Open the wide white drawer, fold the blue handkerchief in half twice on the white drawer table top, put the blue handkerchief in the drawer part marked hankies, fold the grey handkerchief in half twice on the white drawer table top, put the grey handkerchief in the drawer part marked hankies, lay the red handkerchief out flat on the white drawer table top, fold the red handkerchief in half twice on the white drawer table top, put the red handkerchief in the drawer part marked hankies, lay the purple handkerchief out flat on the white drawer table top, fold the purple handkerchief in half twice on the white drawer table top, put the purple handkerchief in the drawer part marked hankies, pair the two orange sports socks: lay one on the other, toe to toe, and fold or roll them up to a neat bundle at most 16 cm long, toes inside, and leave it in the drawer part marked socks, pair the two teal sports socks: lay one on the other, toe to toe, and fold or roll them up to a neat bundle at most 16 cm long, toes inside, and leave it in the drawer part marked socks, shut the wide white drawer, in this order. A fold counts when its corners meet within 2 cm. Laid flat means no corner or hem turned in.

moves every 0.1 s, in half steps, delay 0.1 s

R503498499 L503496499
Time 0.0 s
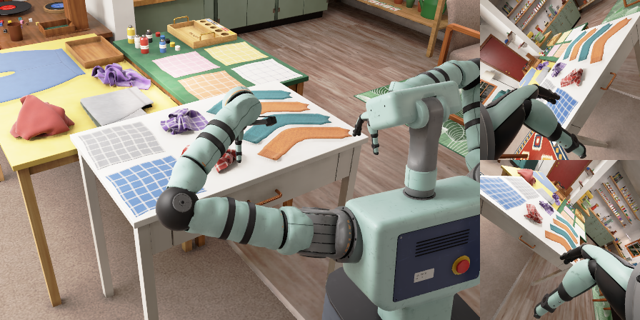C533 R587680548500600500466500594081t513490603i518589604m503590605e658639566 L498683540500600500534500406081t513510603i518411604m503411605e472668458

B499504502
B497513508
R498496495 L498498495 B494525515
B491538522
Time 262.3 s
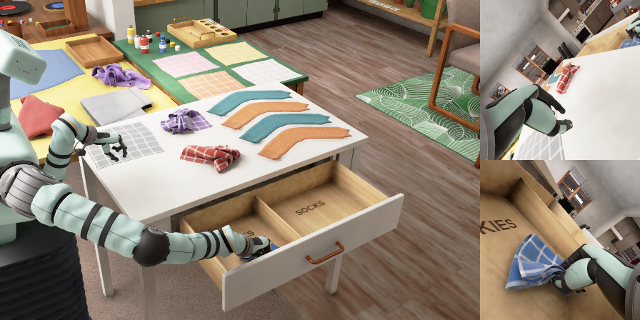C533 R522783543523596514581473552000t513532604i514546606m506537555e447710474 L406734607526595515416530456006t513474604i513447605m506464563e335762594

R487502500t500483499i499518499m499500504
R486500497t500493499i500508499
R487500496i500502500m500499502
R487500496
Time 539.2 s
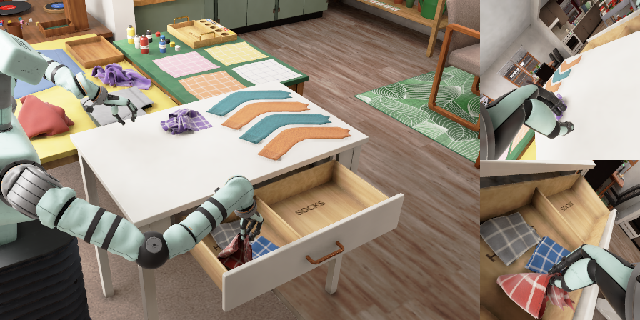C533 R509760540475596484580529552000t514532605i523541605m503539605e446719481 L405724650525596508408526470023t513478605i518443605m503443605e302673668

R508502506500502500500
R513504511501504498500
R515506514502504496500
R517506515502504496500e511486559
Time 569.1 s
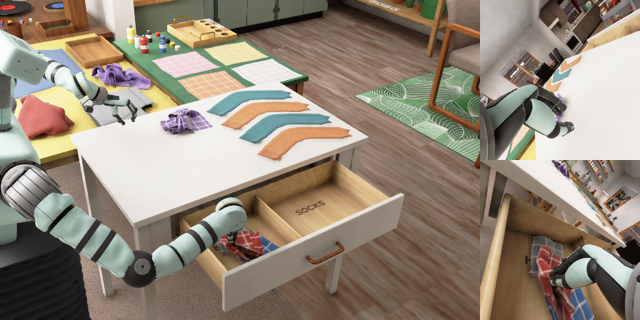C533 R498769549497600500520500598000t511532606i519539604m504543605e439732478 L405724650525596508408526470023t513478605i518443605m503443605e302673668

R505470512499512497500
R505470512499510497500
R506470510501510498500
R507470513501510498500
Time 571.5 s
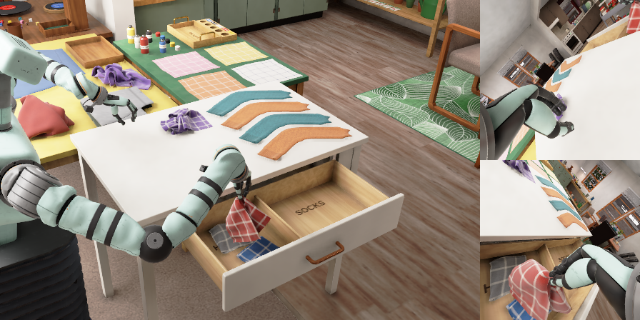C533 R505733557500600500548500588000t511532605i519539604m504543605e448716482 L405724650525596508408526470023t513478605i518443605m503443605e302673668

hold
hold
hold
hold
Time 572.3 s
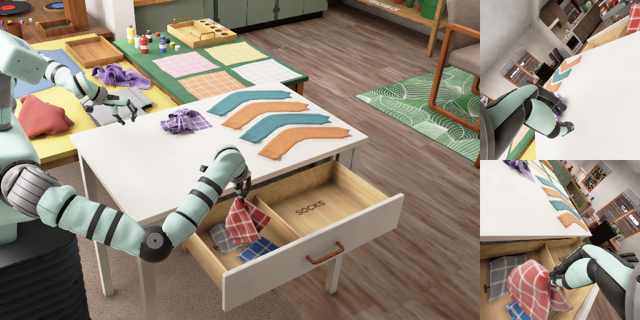C533 R505733557500600500548500588000t511532605i519539604m504543605e448716482 L405724650525596508408526470023t513478605i518443605m503443605e302673668

hold
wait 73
R496494498 L496494498
R495478497e504472524 L496480498e518510504
R496462496e498448521 L496464496e516502504
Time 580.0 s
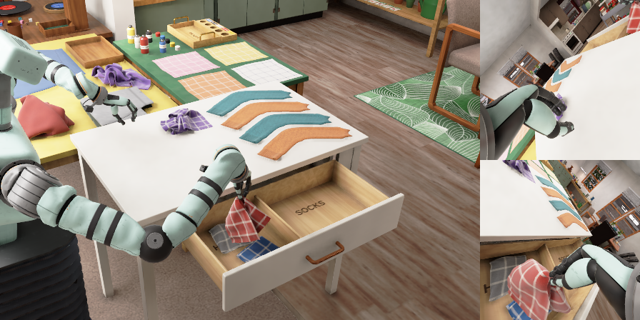C533 R505733557500600500548500588000t511532605i519539604m504543605e448715482 L405724651525596508408526470023t513478605i518443605m503443605e302673667

R496448496e497434523 L494452495501500498500e517492502
R494446495e498436526 L496450496e517492502
R496454498e497442528 L498456499e520492501
R498464499e496448530 L498464499e520492501
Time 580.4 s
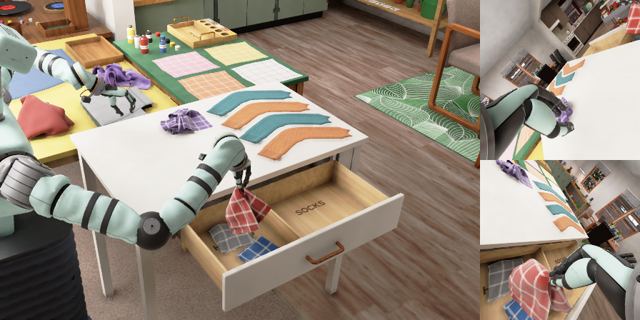C533 R504720557501600500548500588000t511532605i519539604m504543605e447700481 L404712650526596509409527470023t513478605i518443605m503443605e300668667

R498470499e496454531 L498470499e520494501
R497470496e496454531 L498470499e522494500
R495466497e496450531 L498464499e521492499
R495466497e496448531 L496464498e522494500
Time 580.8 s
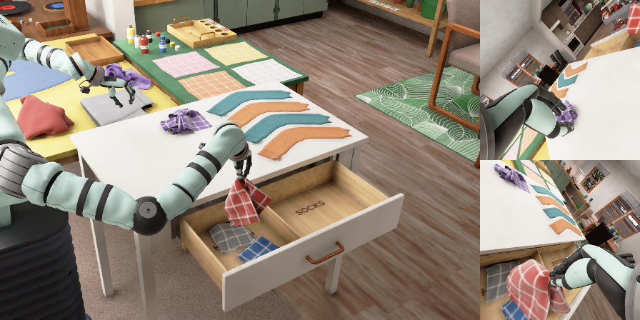C533 R504714557500600500548500588000t511533605i519539604m504543605e446692481 L405706650526596508408527470023t513478605i518443605m503443605e299664666

R496468498e496448534 L496468498500500500500e523498498
R498480499e496454536 L498480499e523504498
Re498470535 Le525516499
R496502498 L498502499500500500500
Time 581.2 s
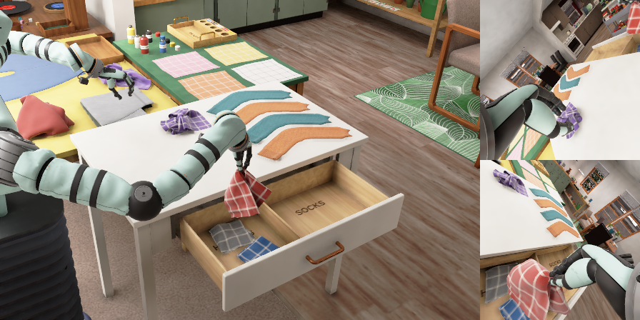C533 R504707557500600500548500588000t511533605i519539604m504543605e444680481 L405699650525596508408527470023t513478605i518443605m503443605e299660665

hold
hold
L497498496
hold
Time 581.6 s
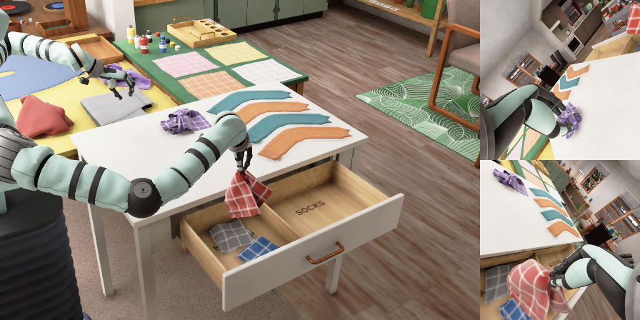C533 R505708557500600500548500588000t511533605i519539604m504543605e444680481 L405700651525596508408526470023t513478605i518443605m503443605e299661665

hold
hold
hold
hold
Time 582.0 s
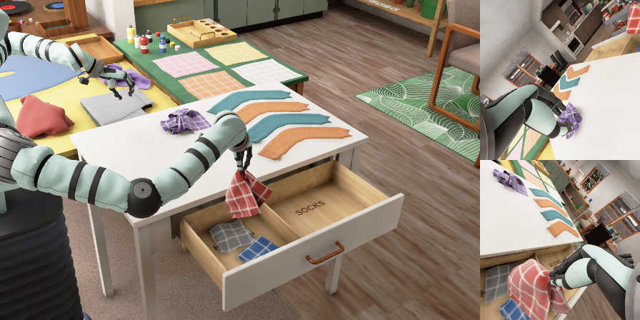C533 R504708557500600500548500588000t511533605i519539604m504543605e444680481 L405700650525596508408526470023t513478605i518443605m503443605e299661665

hold
hold
hold
hold
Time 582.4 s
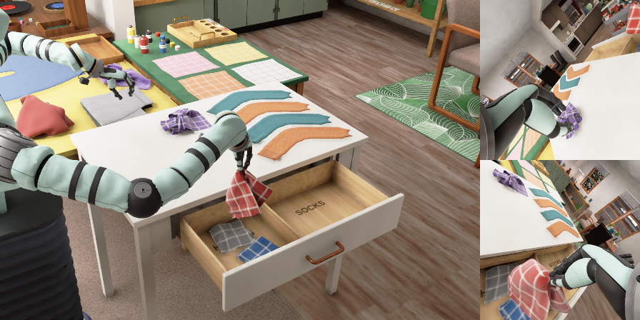C533 R504708557500600500548500588000t511533605i519539604m504543605e444680481 L405700650525596508408526470023t513478605i518443605m503443605e299661665

hold
hold
hold
hold
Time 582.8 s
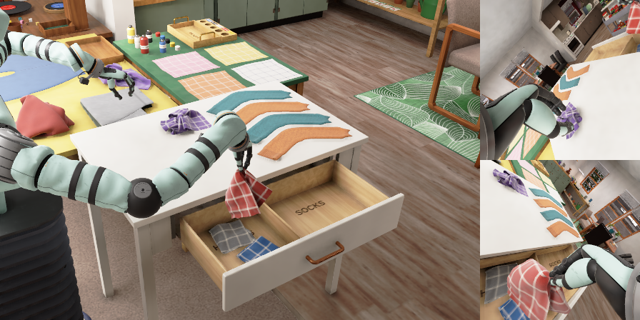C533 R504708557500600500548500588000t511533605i519539604m504543605e444680481 L405700650525596508408526470023t513478605i518443605m503443605e299661665

hold
hold
hold
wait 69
R486486497502498501500 L485500504
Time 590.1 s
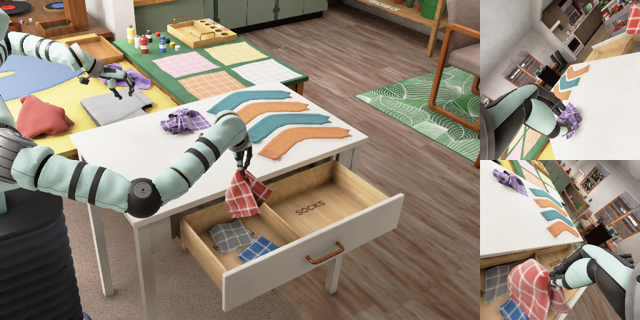C533 R504708557500600500548500588000t511533605i519539604m504543605e444680481 L405699650525596508408526470023t513478605i518443605m503443605e299661665

R475470501502496501500 L472502511
R462456504500494500500 L461504516500502500500
R453446504500490500500 L453504519
R450448506502490501500 L452506521500502500500
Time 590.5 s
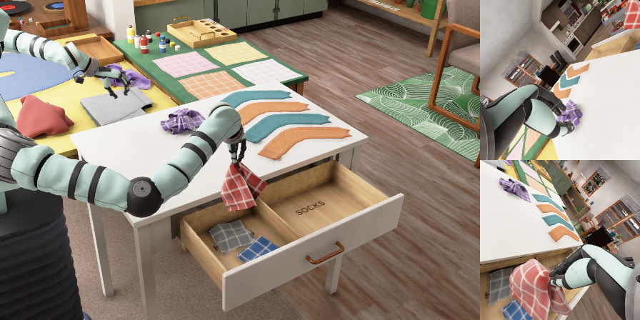C533 R499701558500600500545500589000t511533605i519539604m504543605e444678479 L399700653525596508408526471023t513478605i518443605m503443605e293658664

R449458508501490503500 L457506519500502500500
R446472509499490502500 L462506517500502500500
R446484509500490500500 L466504514500502500500
R443490512502490501500 L469504513
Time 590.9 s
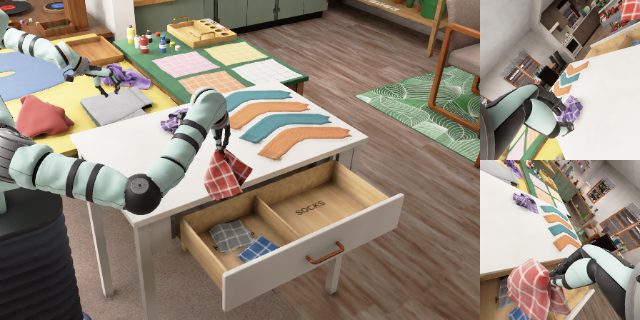C533 R488692560500600500538500593000t511533605i519539604m504543605e444675477 L391701658525596508407526473023t513478605i518443605m503443605e284652661

R440492513501490503500 L469504513
R437494513499492502500 L470504512500502500500
R435494514500492500500 L470504510
R434494516502490501500 L470502510
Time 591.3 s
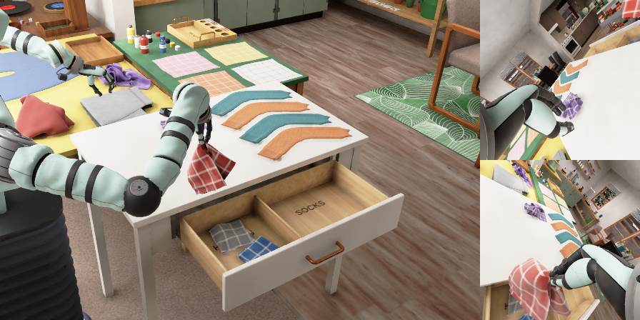C533 R475691564500600500531500595000t511533605i519539604m504543605e444675476 L385702660525596507407526474023t513478605i518443605m503443605e278646658

R434496516501490503500 L473502509500500500500
R431496517501492503500 L476504508
R430496519500492500500 L476504508500500500500
R432496520500490500500 L474504507500502500500
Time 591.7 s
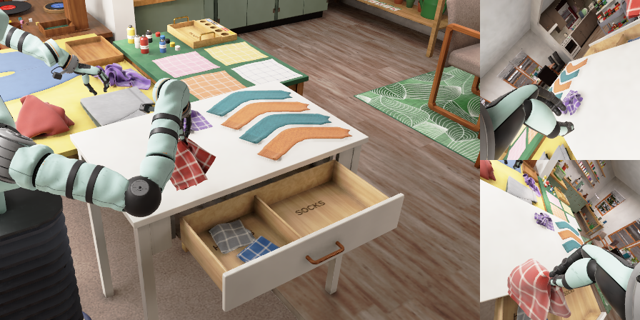C533 R460689568500600500525500597000t511533605i519539604m504543605e444676477 L380702663525597507407526475023t513478605i518443605m503443605e274642655

R429496521501490503500 L474504507
R431496522501490503500 L477504506
R433498522500492500500 L478504504
R433500522500492500500 L478506504
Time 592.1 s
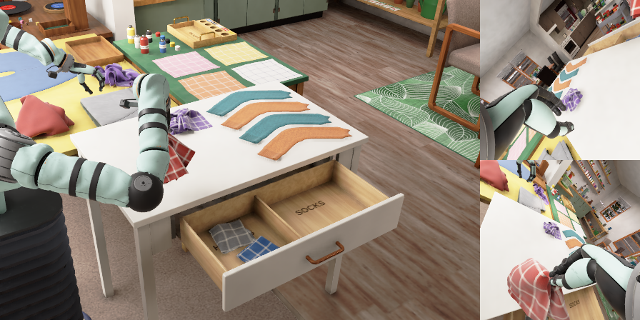C533 R446689574500600500518500598000t511533605i519539604m504543605e445677482 L376702665525597506406526476023t513478605i518443605m503443605e272637652

R434498525502490501500 L479506503500502500500
R434498525499490502500 L480504504
R437498527500490500500 L481504502
R439502528502492501500e496514554 L481506502503500499500
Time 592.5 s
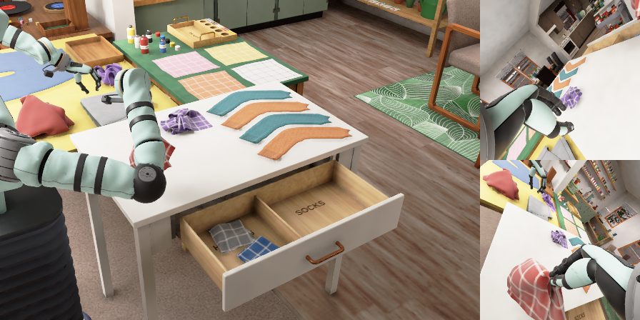C533 R432688580500600500511500599000t511533605i519539604m504543605e445677490 L372703667525597505406525477023t513478605i518443605m503443605e270634650

R441502529502492501500e490524560 L481506502
R441504529500492500500e485530562 L482504500500500500500
R442506531500492500500e480528562 L482504500500502500500
R443510534502492501500e479528559 L482506500
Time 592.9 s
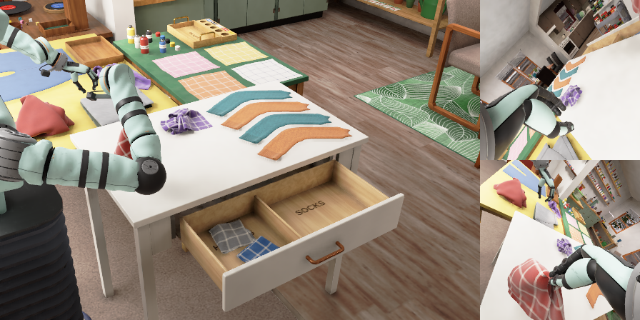C533 R419689587500600500505500600000t511533605i519539604m504543605e444680502 L369703669525597505406525477023t513478605i518443605m503443605e269632648

R445514535502492501500e476530557 L485506499
R445514535500492500500e474526556 L486504497
R447512534500492500500e473522554 L487504498
R459512529e476520539 L488504496
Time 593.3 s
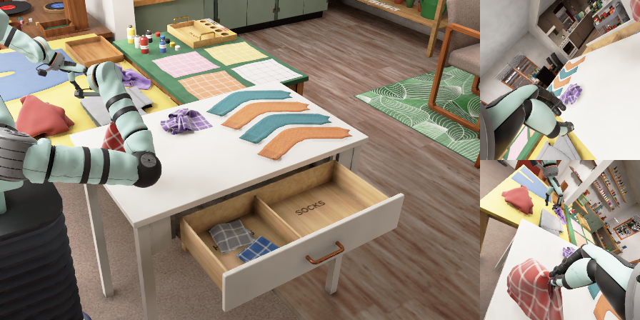C533 R407692596500600500499500600000t511533605i519539604m504543605e439684515 L366704670525597505406526478023t513478605i518443605m503443605e268630646

R471508519502496501500e482516527 L491504496
R483504507e489512513
hold
hold
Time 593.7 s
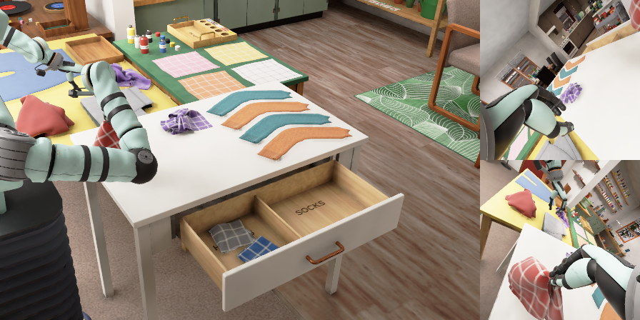C533 R402693600499600500497500600000t511533605i519539604m504543605e436686521 L365704671525597505406526478023t513478605i518443605m503443605e268629646

R500500496
hold
hold
hold
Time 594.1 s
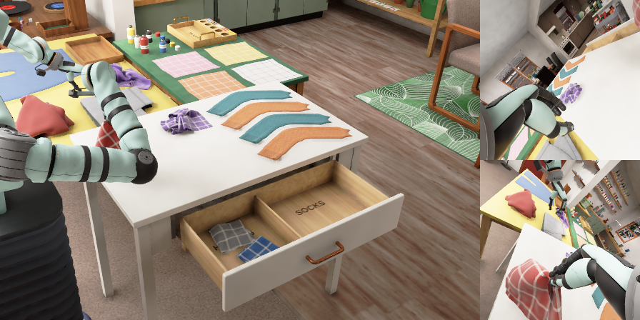C533 R402693600499600500497500600000t511533605i519539604m504543605e436686521 L365704671525597505406526478023t513478605i518443605m503443605e268629646

hold
R498500495 L498502490
hold
R498500495
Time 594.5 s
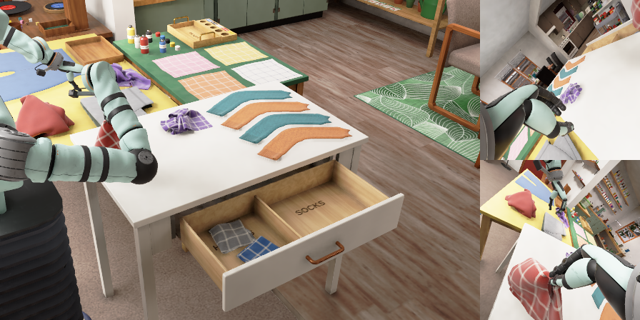C533 R402693599499600500497500600000t511533605i519539604m504543605e436686521 L365704671525597505406526478023t513478605i518443605m503443605e268629646

hold
hold
hold
hold
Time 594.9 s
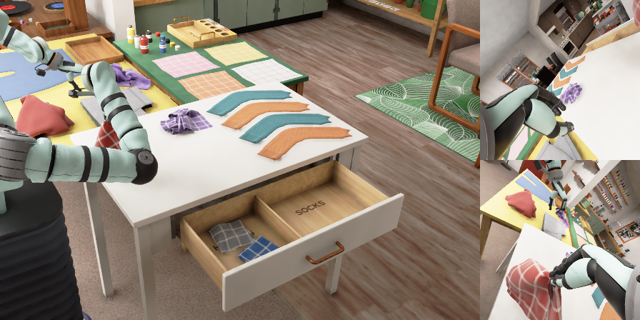C533 R402693599499600500497500600000t511533605i519539604m504543605e436686521 L365704671525597505406526478023t513478605i518443605m503443605e268629646

hold
hold
hold
hold
hold
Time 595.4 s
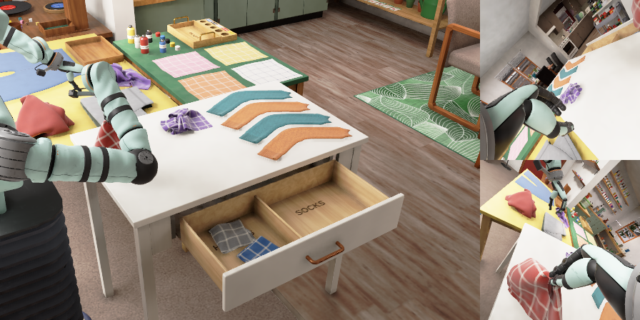C533 R402693599499600500497500600000t511533605i519539604m504543605e436686521 L365704671525597505406526478023t513478605i518443605m503443605e268629646

hold
hold
R494512499
R488524501499498497500
R487530504
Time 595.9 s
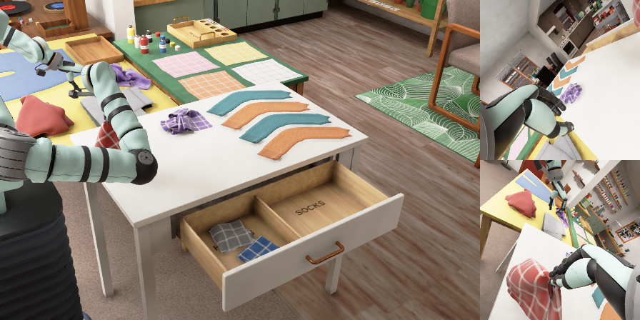C533 R401695600500600500497500600000t511533605i519539604m504543605e435687521 L365704671525597505406526478023t513478605i518443605m503443605e268629646

R487532512500498500500
R490524520500498500500
R494514526
R498508535
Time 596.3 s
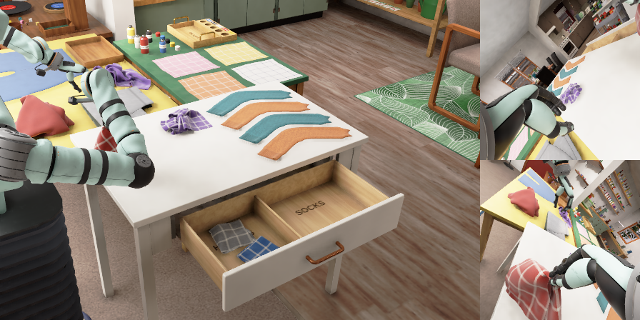C533 R400701604500600499495501600000t511533605i519539604m504543605e433690524 L365704671525597505406525478023t513478605i518443605m503443605e268629646

R500506540
R504504542
R505504543
R504506542
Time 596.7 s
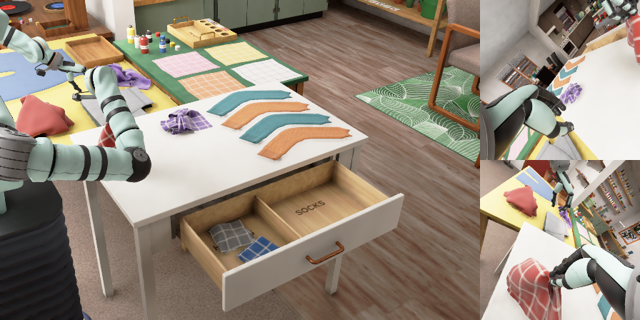C533 R400702612500600499495501600000t511533605i519539604m504543605e430689529 L365704671525597505406525478023t513478605i518443605m503443605e268629646

R503510539e482496527
R504512538e487490522
R503516535e484494523
R504520533
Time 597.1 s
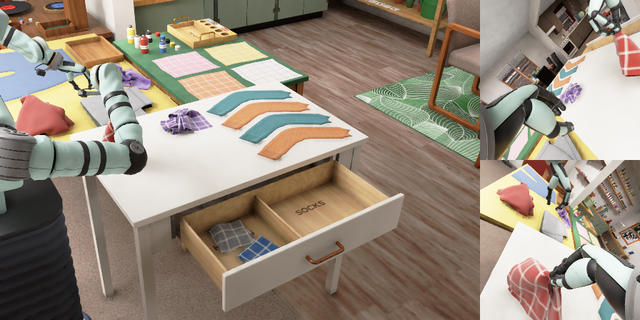C533 R401704622500600499495501600000t511533605i519539604m504543605e427687534 L365704671525597505406525478023t513478605i518443605m503443605e268629646

R502522532 L498504490
R504524533
R503526530e479498525
R502526528e482490522
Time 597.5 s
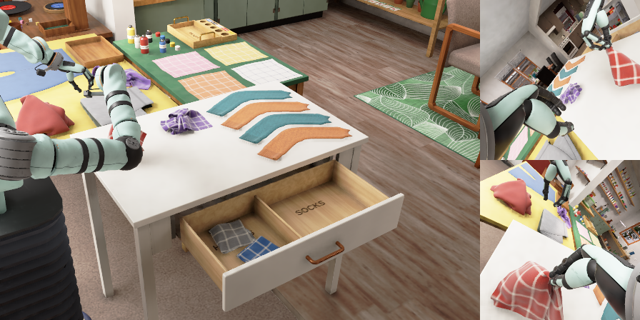C533 R403709630500600499495501600000t511533605i519539604m504543605e423688539 L365704670525597505406525478023t513478605i518443605m503443605e268629646

R502526528e479494523
R503528526
R502532523
R500532522
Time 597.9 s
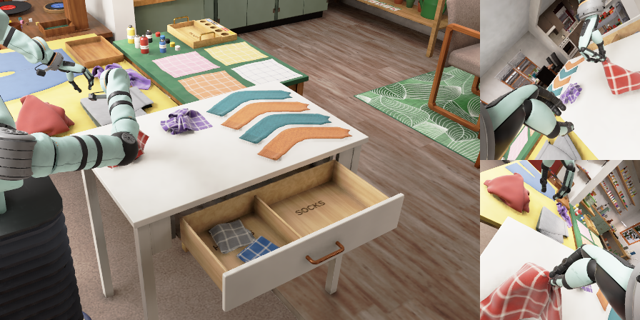C533 R403715637500600499495501600000t511533605i519539604m504543605e420687543 L365704670525597505406525478023t513478605i518443605m503443605e268629646

R501534521e470496525
R500534518e474488525
R501534516e474486525
R500534513e474488525
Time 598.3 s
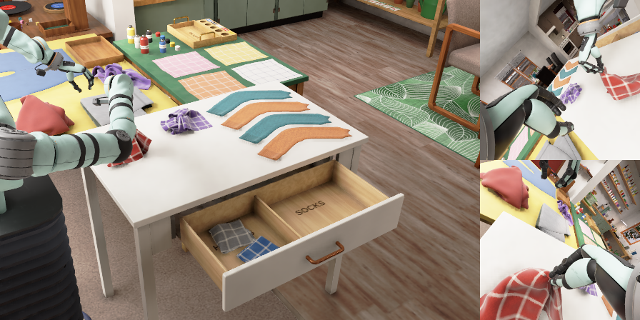C533 R404723643500600499495501600000t511533605i519539604m504543605e415687546 L365704670525597505406526478023t513478605i518443605m503443605e268629646

R501536512e471490526
R499536511e466490528
R500536509e463490529
R498538504e462492528
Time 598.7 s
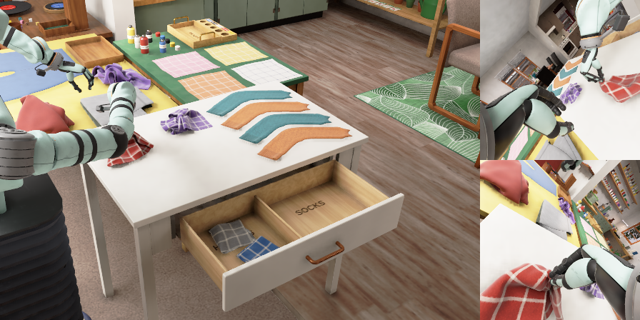C533 R405731648500600499495501600000t511533605i519539604m504543605e411685550 L365704670525597505406525478023t513478605i518443605m503443605e268629646

R498538499500500500500e458494526
R496536498e453494528
R498534495e451496527
R496526489500500500500e454494524
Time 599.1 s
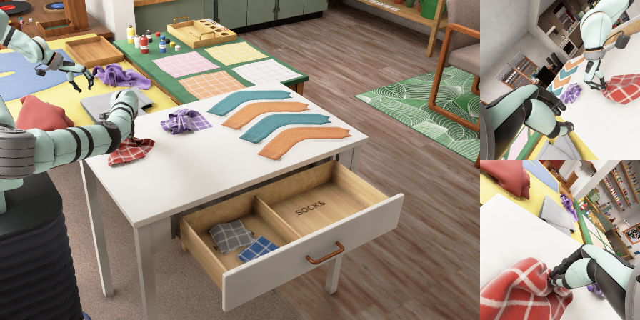C533 R405741651500600499495501600000t511533605i519539604m504543605e406685553 L365704670525597505406525478023t513478605i518443605m503443605e268629646

R494518486e461494521
hold
R496496480
R495494479
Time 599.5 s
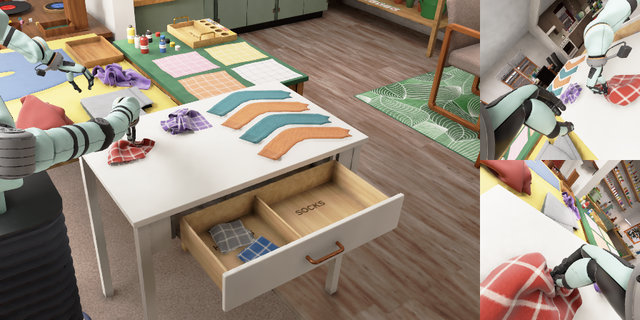C533 R405746652500600499495501600000t511533605i519539604m504543605e401684556 L365704670525597505406525478023t513478605i518443605m503443605e268629646

hold
hold
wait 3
R496492480
hold
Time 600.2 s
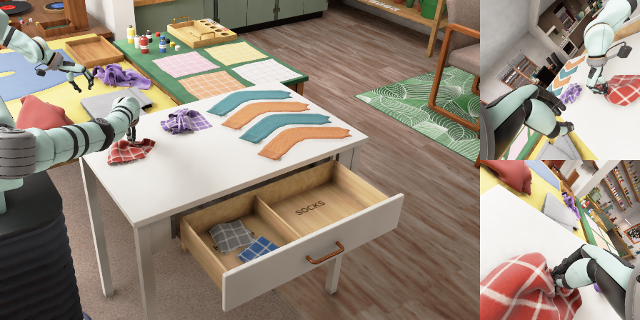C533 R405746652500600499495501600000t511533605i519539604m504543605e401684556 L365704670525597505406525478023t513478605i518443605m503443605e268629646

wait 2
R494492481t503519493i497493496m500495497
Rt503507497i498501500m500503499
Rt502494499i500513501m500511500
R495492479t503489499i501516501m500512500
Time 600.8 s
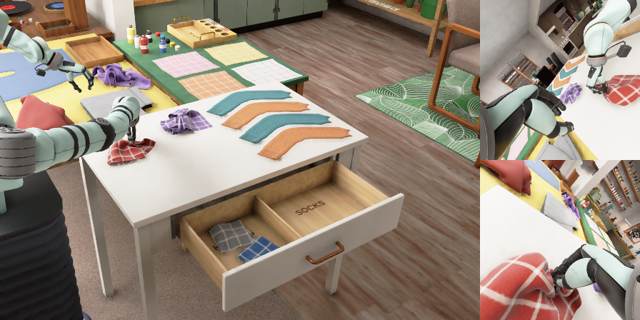C533 R405745652500600499495501600000t509533605i517541605m504545605e402684556 L365704670525597505406525478023t513478605i518443605m503443605e268629646

R494490481t504487499i500518500m500511500
Rt501492500i500510500m500505500
Ri500503500e488488510
R496492482
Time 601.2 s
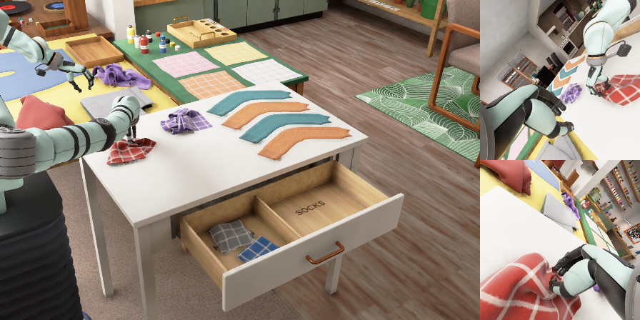C533 R405745652500600499495501600022t513522604i518558605m504557605e402684555 L365704670525597505406525478023t513478605i518443605m503443605e268629646

hold
R494492481
Rt500501500
hold
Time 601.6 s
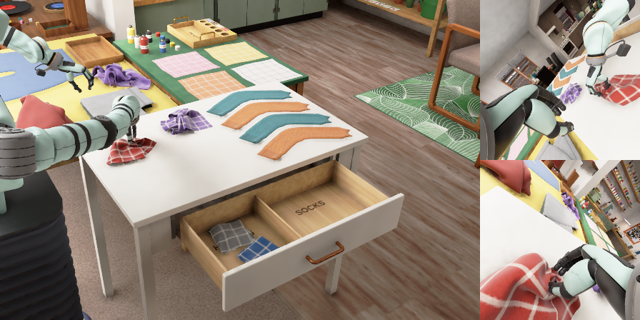C533 R405745652500600499495501600023t513521604i518557605m504557605e403682556 L365704670525597505406525478023t513478605i518443605m503443605e268629646

hold
R495486484
R493478483
R494470481503500499500e506482501
